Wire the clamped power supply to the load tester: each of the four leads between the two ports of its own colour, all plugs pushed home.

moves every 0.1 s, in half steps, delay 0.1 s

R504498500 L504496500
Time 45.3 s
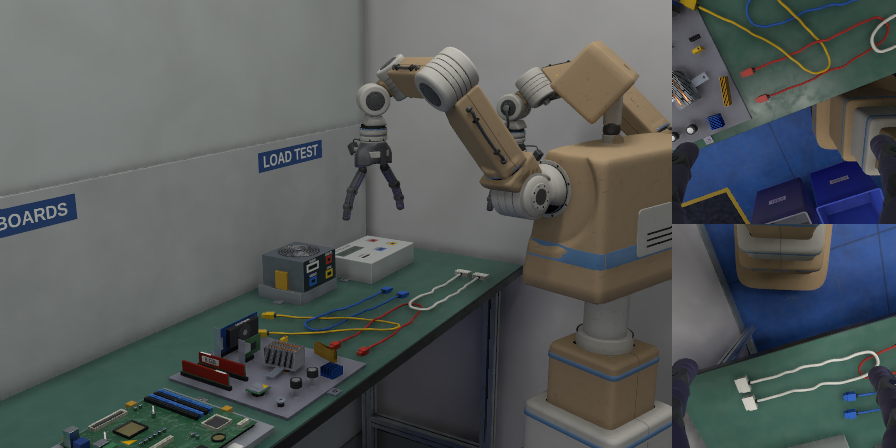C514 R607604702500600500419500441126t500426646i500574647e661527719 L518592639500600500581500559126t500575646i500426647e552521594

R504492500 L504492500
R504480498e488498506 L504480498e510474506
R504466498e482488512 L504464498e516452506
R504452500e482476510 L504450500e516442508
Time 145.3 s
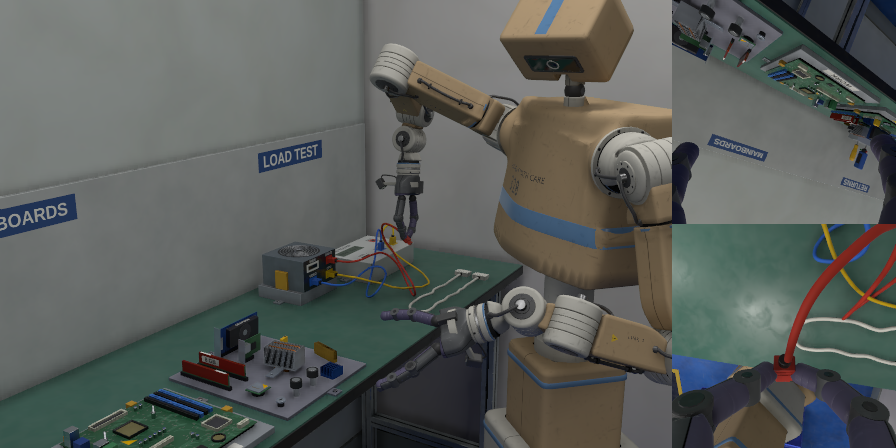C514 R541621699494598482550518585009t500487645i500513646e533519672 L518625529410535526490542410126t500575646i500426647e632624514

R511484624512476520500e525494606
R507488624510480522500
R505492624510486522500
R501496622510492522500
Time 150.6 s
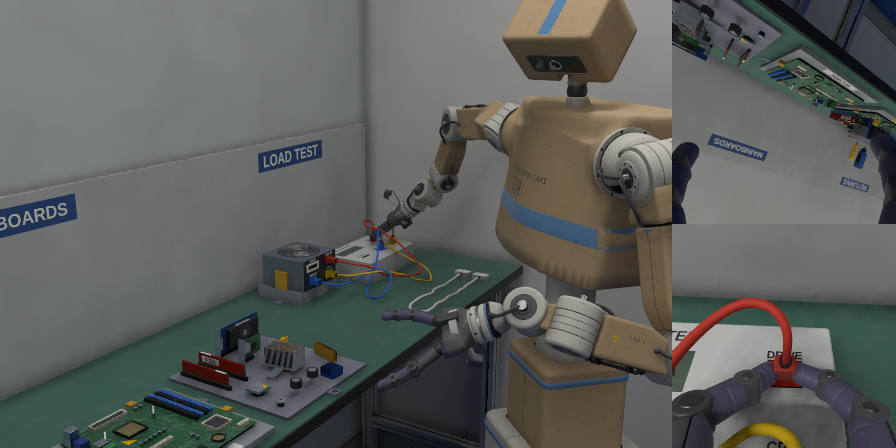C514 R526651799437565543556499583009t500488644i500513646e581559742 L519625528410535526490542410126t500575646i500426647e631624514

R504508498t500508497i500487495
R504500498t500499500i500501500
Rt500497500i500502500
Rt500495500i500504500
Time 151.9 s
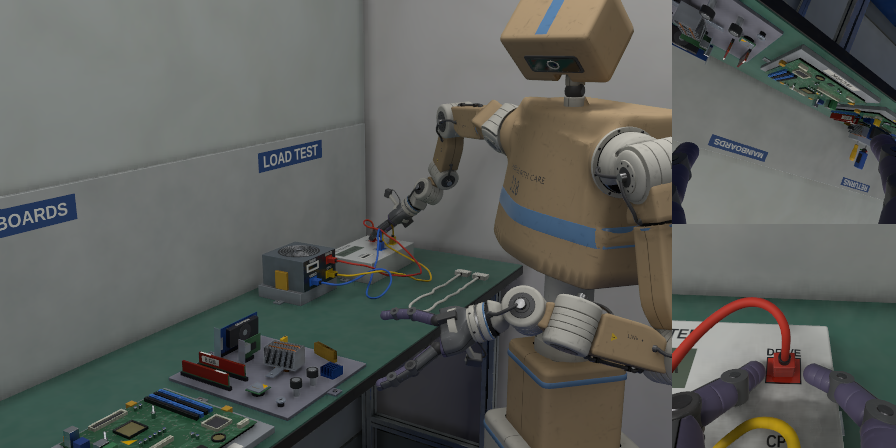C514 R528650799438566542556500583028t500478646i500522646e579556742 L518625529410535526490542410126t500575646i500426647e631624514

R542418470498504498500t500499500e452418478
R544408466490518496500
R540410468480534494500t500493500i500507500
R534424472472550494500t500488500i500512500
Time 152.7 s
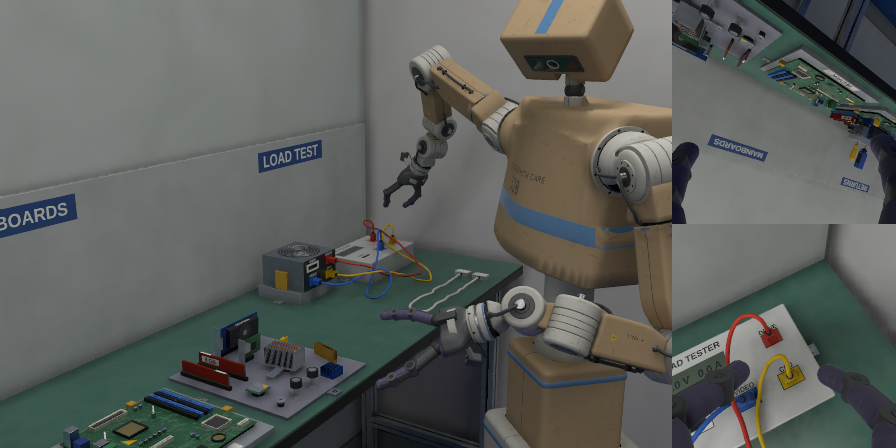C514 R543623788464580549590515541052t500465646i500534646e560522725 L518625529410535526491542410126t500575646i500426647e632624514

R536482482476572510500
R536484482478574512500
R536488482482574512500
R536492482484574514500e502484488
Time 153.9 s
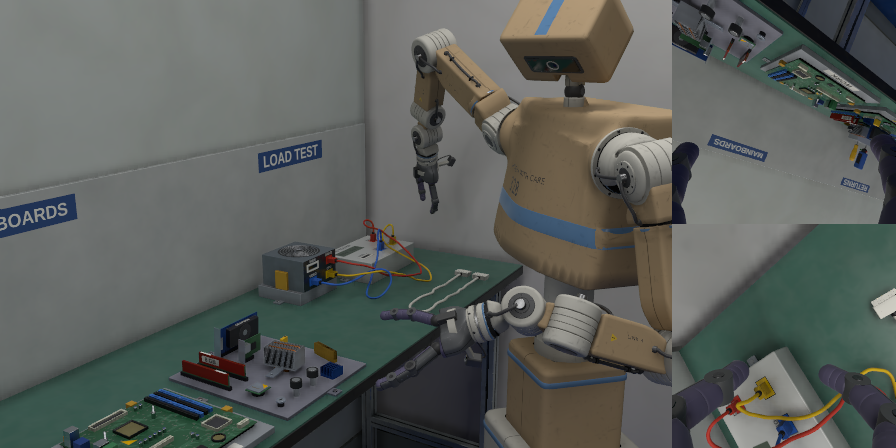C514 R564621777507592539524537410052t500465646i500534646e561511717 L518625529410535526490542410126t500575646i500426647e631624514

R528512480500572522500
R528512480502574522500e496508502
R526512478504572522500e492508502
R526516478508572522500e498506506
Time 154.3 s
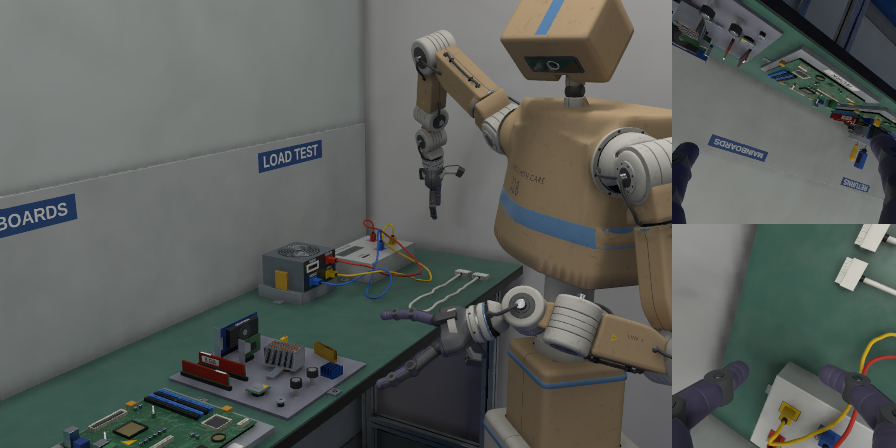C514 R570625773512593535469537412052t500465646i500534646e561512718 L518625529410535526490542410126t500575646i500426647e631624514

R524518478510574522500e508506512
R522520476510572520500
R522522476510574520500
R520526476512572520500
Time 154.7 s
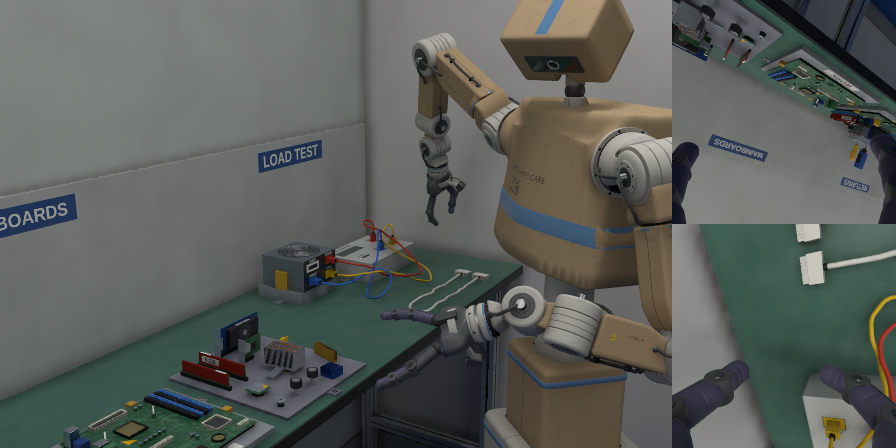C514 R575629769516592534424534445052t500465646i500534646e561513720 L518625529410535526490542410126t500575646i500426647e632624514

R520528474514572518500
R520530472516572518500e502524518
R518536470516574518500e504528522
R518542470518574520500e502536526
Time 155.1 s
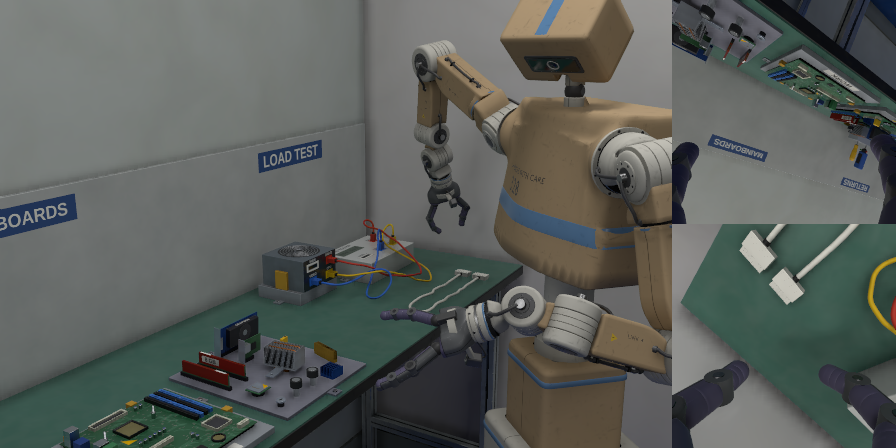C514 R578636763522591534403525495052t500465646i500534646e562517723 L518625529410535526490542410126t500575646i500426647e631624514

R518546470518570520500e502542528
R520554468516568522500
R522558472514562522500
R518550480512546518500e524550534
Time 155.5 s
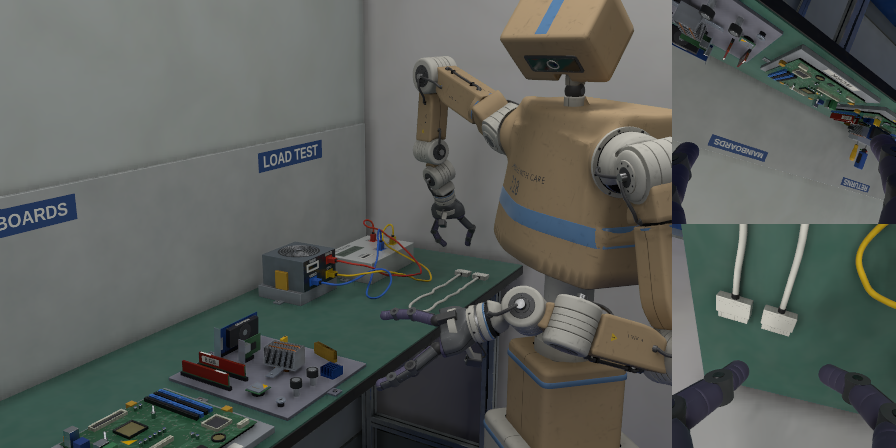C514 R582647757526591533411509545052t500465646i500534646e563526729 L518625529410535526490542410126t500575646i500426647e631624514

R512536490508524512500e524538526
R508518494502510506500
hold
hold
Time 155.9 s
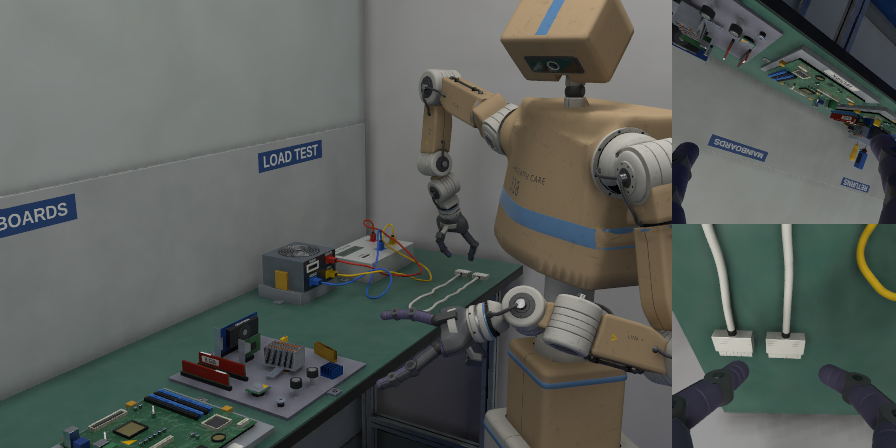C514 R584654755525591532420501560052t500465646i500534646e567534734 L518625529410535526490542410126t500575646i500426647e631624514

hold
R502498500
hold
R498508498
R490528496502500500500
R488542498
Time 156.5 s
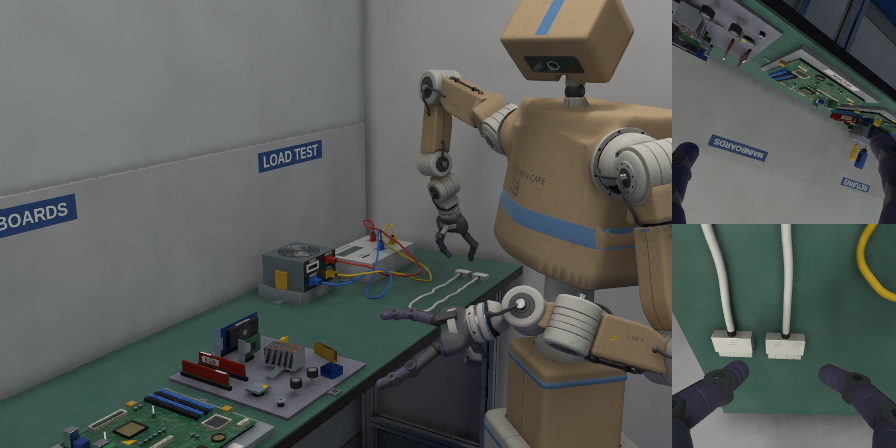C514 R584655755524592532420501560052t500465646i500534646e567535735 L518625529410535526490542410126t500575646i500426647e631624514

R492544502
R498534502500498502500e526542518
R502524502e528534516
R504516500
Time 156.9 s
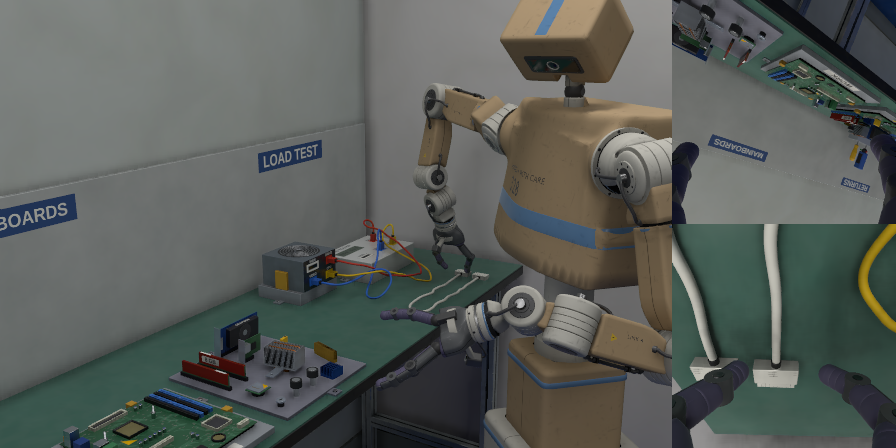C514 R582664756525591533420500559052t500465646i500534646e571545738 L518625529410535526490542410126t500575646i500426647e631624514

R504512500
R498506502
R490500506
R484496512
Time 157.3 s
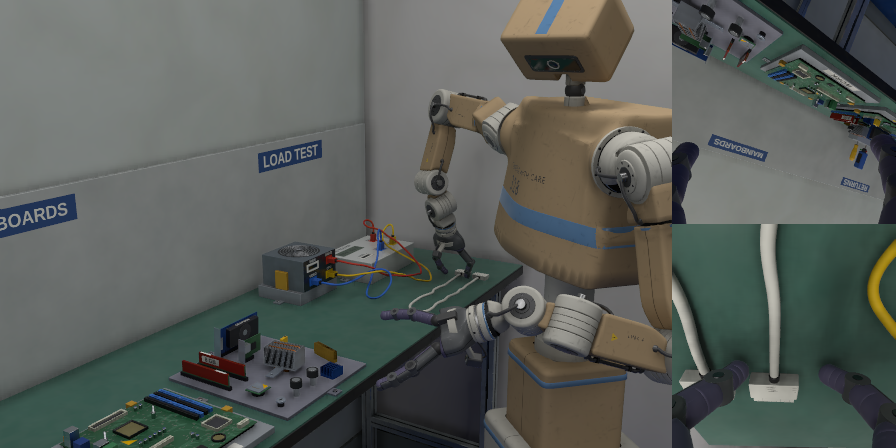C514 R581668756524591533419500559052t500465646i500534646e574549740 L518625529410535526490542410126t500575646i500426647e631624514

R478496516
R476496516
R482496512
R500498500e508506502
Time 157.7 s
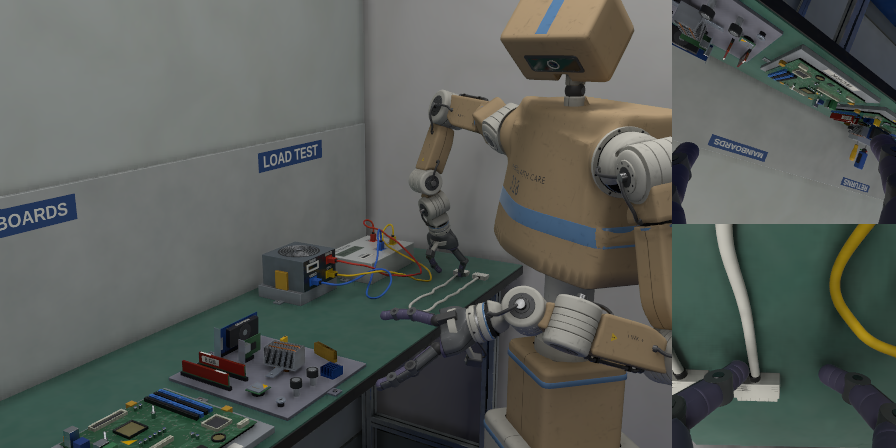C514 R577667759524591533419500559053t500465646i500534646e574550740 L518625529410535526490542410126t500575646i500426647e631624514

R526498482e506500502
R534496476e500498500
R522496486t500501500
Rt500500501
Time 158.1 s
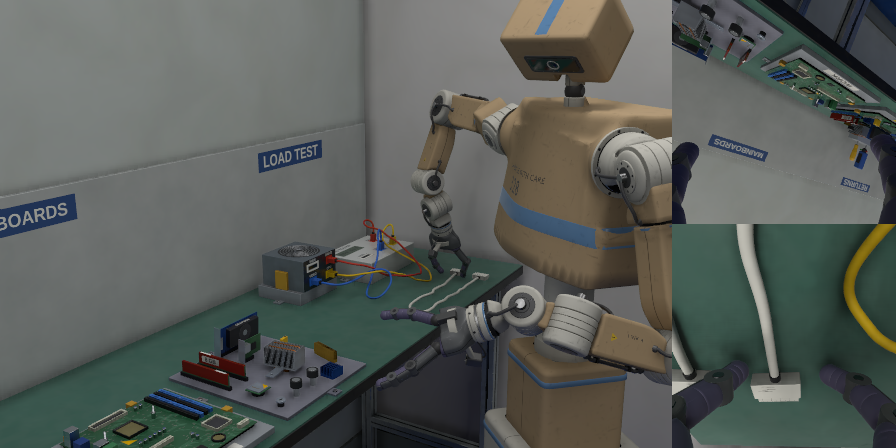C514 R580667757524591533419500559053t500465646i500535646e575549740 L518625529410535526490542410126t500575646i500426647e631624514

hold
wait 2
Rt500500499
R504498500
hold
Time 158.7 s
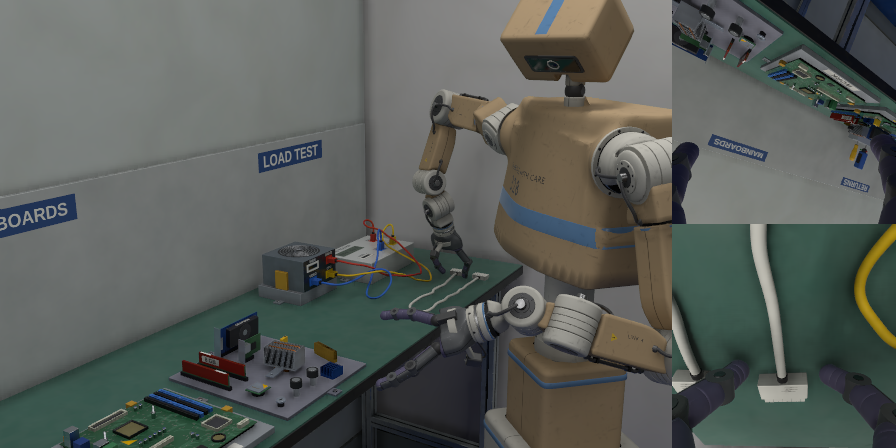C514 R580668757524591533419500559053t500465646i500535646e575549740 L518625529410535526490542410126t500575646i500426647e631624514

hold
hold
R508498502500496500500
R512498508500492500500
R514496512500490500500i500499501
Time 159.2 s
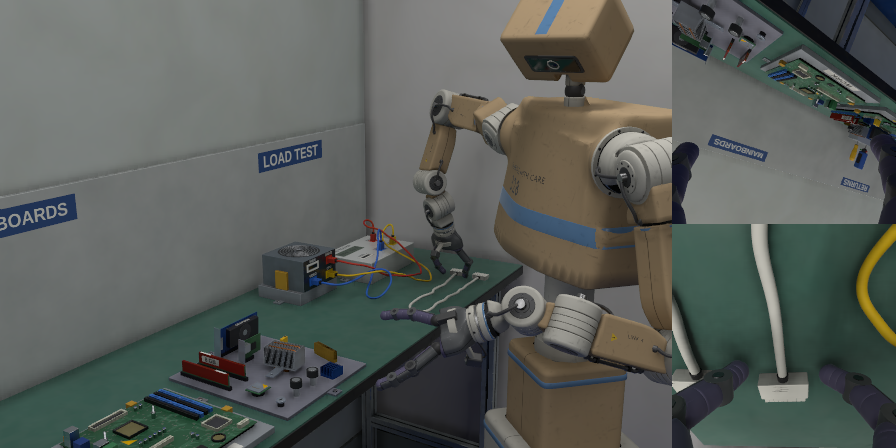C514 R581668757524591533419500558053t500465646i500535646e575549740 L518625529410535526490542410126t500575646i500426647e631624514

R512496514500490500500t500504501i500495501
R510498512500490500500
R510498510500490500500t500505500i500495500
R508498506t500506500i500495500
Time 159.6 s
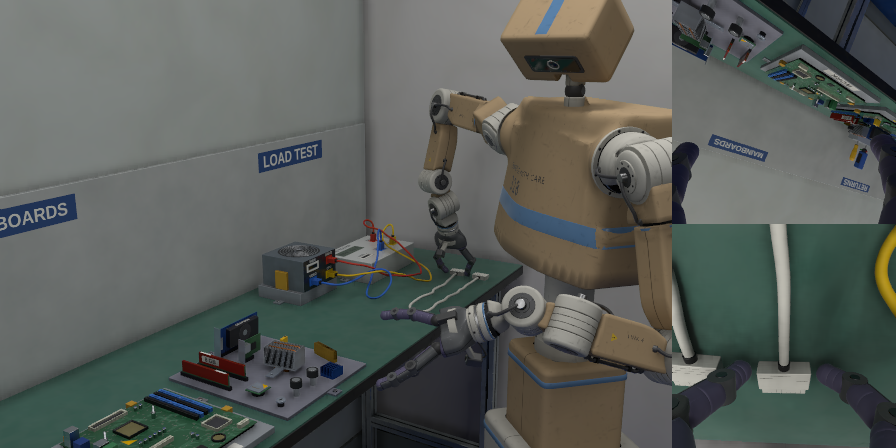C514 R583668760521591535415500552047t500468646i500532647e574548740 L518625529410535526490542410126t500575646i500426647e631624514

Rt500506500i500495500
R504498500t500505500i500495500
Rt500501500i500498500
Rt500512496i500482495
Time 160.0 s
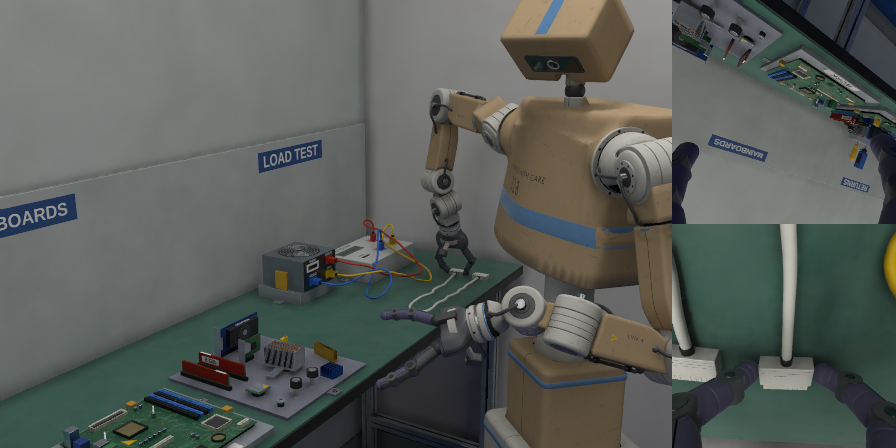C514 R583667761520591535413500550039t500474647i500529647e574547740 L518625529410535526490542410126t500575646i500426647e631624514

Rt500524491i500465486
R502496498t500526489i500463483
R502478498t500518494i500472490
R500456498500498500500t500513495i500478493
R488428498492490500500
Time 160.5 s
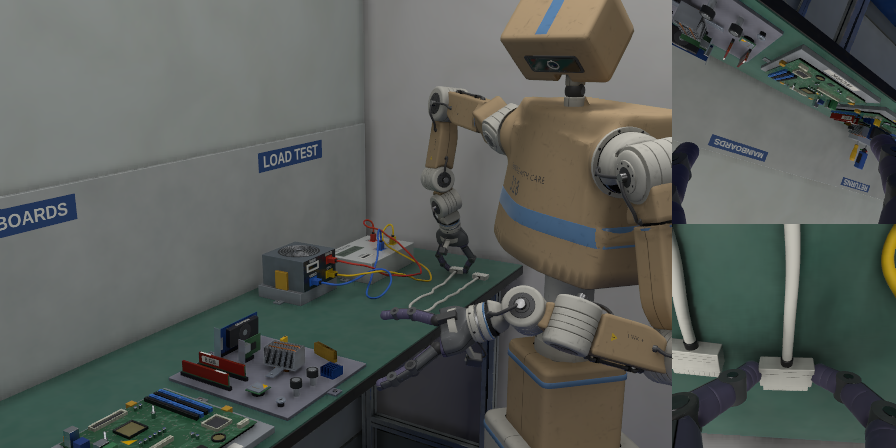C514 R584665761520591535413500550035t500476646i500527646e573546740 L518625529410535526490542410126t500575646i500426647e631624514

R470406498486480500500
R448398490484472500500t500518494i500474491e458396442
R432402481484468502500t500521492i500469488e451404428
R418410469488466504500t500524491i500465485e457416426
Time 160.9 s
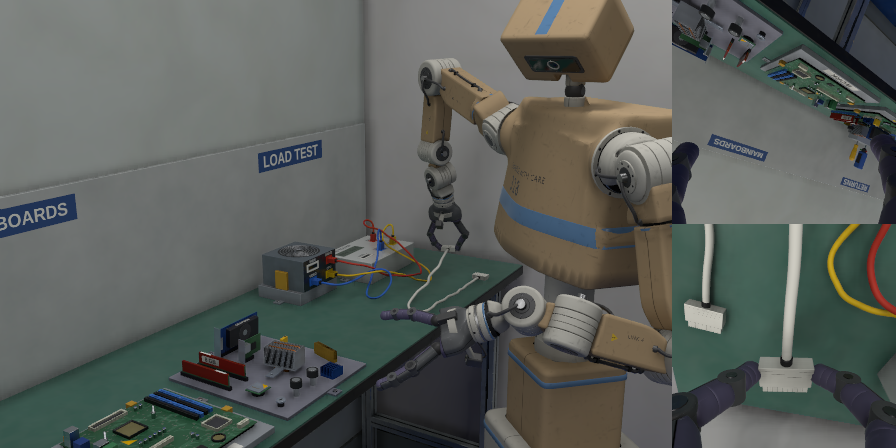C514 R575646760515594530406504535035t500475645i500527646e566527731 L518625529410535526491542410126t500575646i500426647e631624514

R410424459494468504500t500526489i500461482e473432434
R404438451498470506500t500529487i500457479e471446434
R402450445500470506500t500530486i500456477e457460422
R399462439502470504500
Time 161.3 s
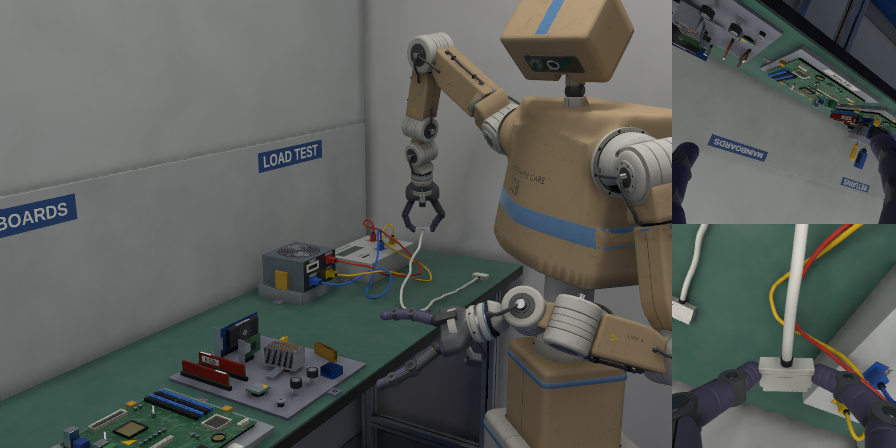C514 R555632751505596529401501512034t500476645i500527646e558512716 L518625529410535526491542410126t500575646i500426647e631624514

R399470435504470502500e449484416
R401478433506468502500e437496399
R407488435506468502500e431514383
R405498429508464500500t500527488i500458480e431532365
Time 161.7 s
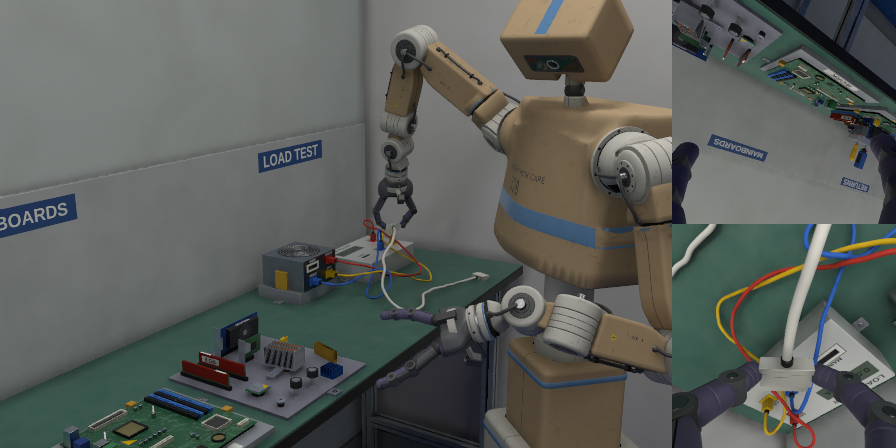C514 R533627738497595533401500490034t500476645i500527646e547508697 L518625529410535526491542410126t500575646i500426647e632624514

R405504425508462498500t500522492i500466486e441548357
R405512423508458498500t500515495i500475491e453564358
R407520421508454498500t500513496i500478493e465578362
R415532419506448496500t500517494i500474490e481572392
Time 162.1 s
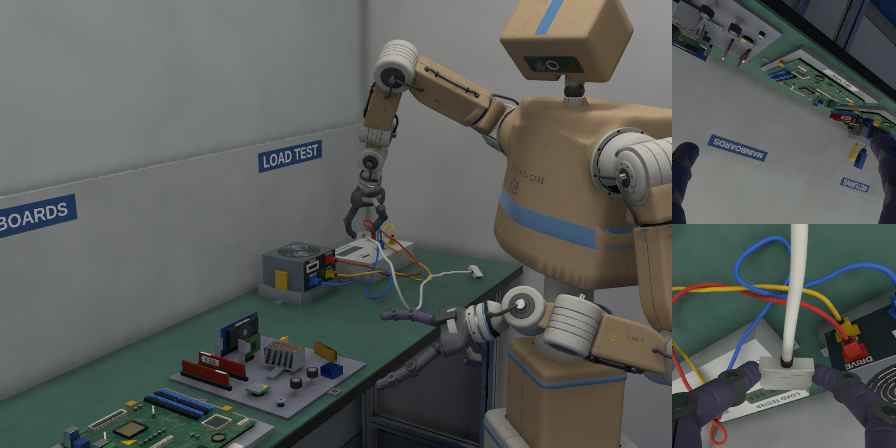C514 R513629722489592536408504462035t500475645i500527646e534517667 L518625529410535526491542410126t500575646i500426647e632624514

R421542421504444496500t500521493i500469488e489564428
R437554431496440498500t500524491i500465485e488562462
R456560444488440500500t500527489i500461482e482564492
R474546472484458502500t500529487i500458479e482546516
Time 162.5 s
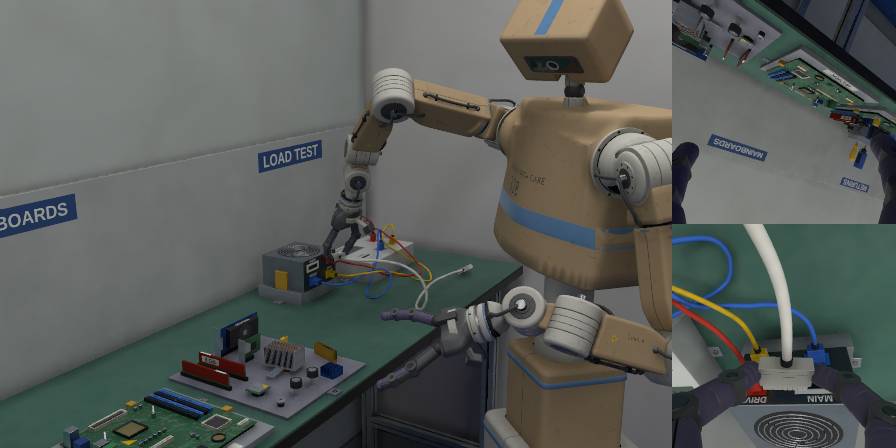C514 R497639706478593530432507427035t500476646i500527646e530532650 L518625529410535526490542410126t500575646i500426647e632624514

R486526500486478502500t500530486i500456477e484528532
R494510508490490502500e490512526
Rt500525490i500462483
Rt500518494i500471489
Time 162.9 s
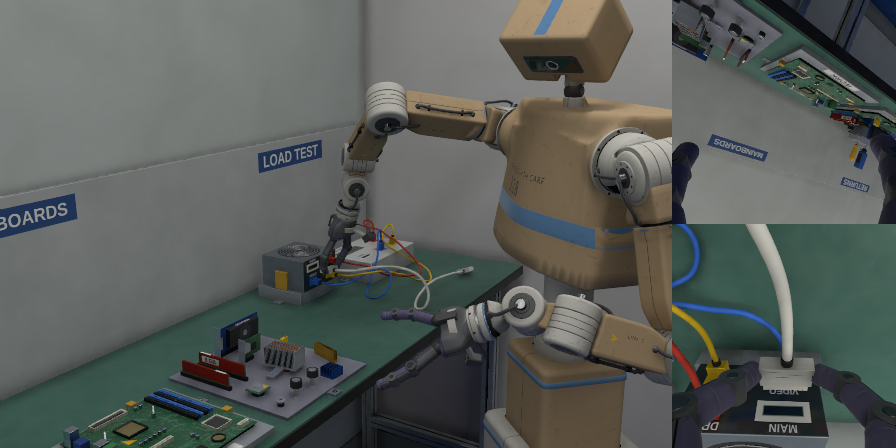C514 R494645704474595518444500417034t500476645i500527646e527539654 L518625529410535526490542410126t500575646i500426647e632624514

Rt500513496i500478493
hold
hold
R502496502
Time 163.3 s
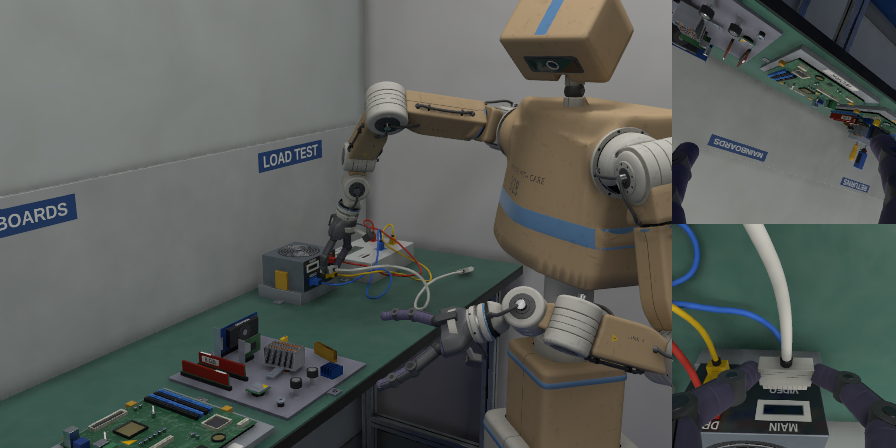C514 R494645704473595518444500417035t500475646i500527646e527539655 L518625529410535526490542410126t500575646i500426647e632624514

R502496504
hold
hold
hold
R500498502502500504500
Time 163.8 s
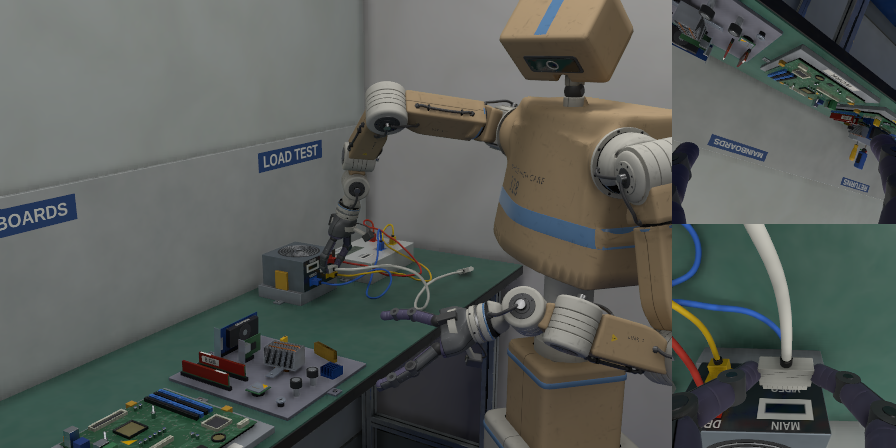C514 R494645704473595518444500417035t500475646i500527646e527539655 L518625529410535526490542410126t500575646i500426647e632624514

R496498504504500506500e502516480
R488498508508500510500e502526474
R480498512510500512500e502524478
R480498514508500510500e500518490
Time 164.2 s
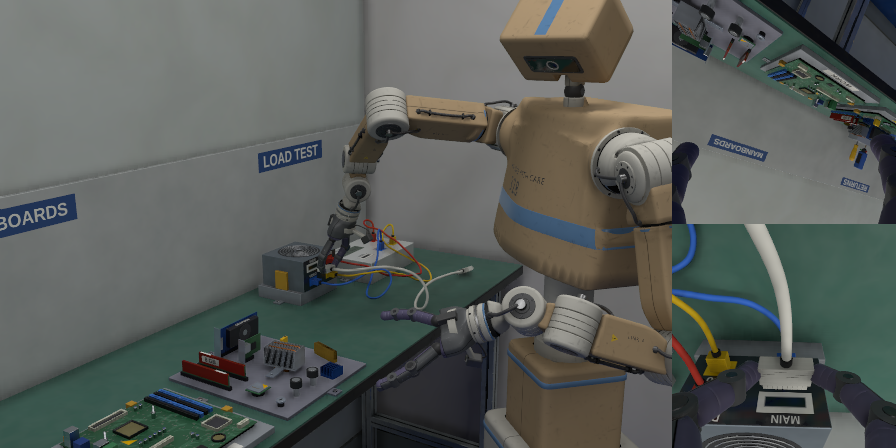C514 R491645705468592522444500417035t500475646i500527646e527542652 L518625529410535526490542410126t500575646i500426647e632624514

R484498514504500506500
R488498510
R492498508
R494498506
